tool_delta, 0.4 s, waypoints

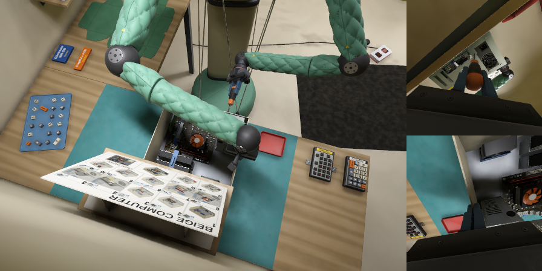R 132 976 286, 0 100 0, -96 0 29, 3. L 137 1094 645, -28 0 -96, 63 -75 -18, 29. Base. Camera 1138, -1 93 36, 100 1 0

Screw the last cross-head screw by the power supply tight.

R500500500500500500497 L500500504500500578471 B500500500
